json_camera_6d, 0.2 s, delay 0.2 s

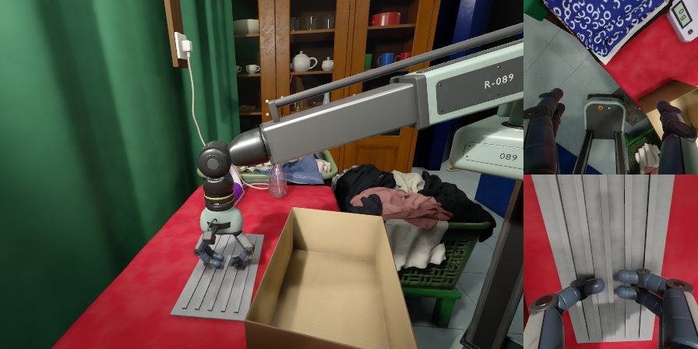R -79 201 571, 3 94 34, -99 -1 13, 15, tips 0 -16 130, 12 15 130, -12 15 130. L 140 95 31, 3 94 34, -62 -24 75, 126, tips 0 75 145, 12 -74 147, -12 -74 147. Camera 386, -4 -94 -34
{"right": {"position": [-0.079, 0.201, 0.571], "rotation": [-0.128, 0.338, -0.932, -0.991, -0.011, 0.132], "gripper": 0.015, "thumb": [0.000, -0.016, 0.130], "index": [0.012, 0.015, 0.130], "middle": [-0.012, 0.015, 0.130]}, "left": {"position": [0.140, 0.095, 0.031], "rotation": [-0.788, 0.232, -0.571, -0.615, -0.245, 0.749], "gripper": 0.126, "thumb": [0.000, 0.075, 0.145], "index": [0.012, -0.074, 0.147], "middle": [-0.012, -0.074, 0.147]}}

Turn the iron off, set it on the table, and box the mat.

{"right": {"position": [-0.078, 0.205, 0.572], "rotation": [-0.128, 0.338, -0.932, -0.991, -0.012, 0.132], "gripper": 0.010, "thumb": [0.000, -0.012, 0.130], "index": [0.012, 0.011, 0.131], "middle": [-0.012, 0.011, 0.131]}, "left": {"position": [0.140, 0.095, 0.031], "rotation": [-0.788, 0.232, -0.571, -0.615, -0.246, 0.749], "gripper": 0.126, "thumb": [0.000, 0.075, 0.145], "index": [0.012, -0.074, 0.147], "middle": [-0.012, -0.074, 0.147]}}
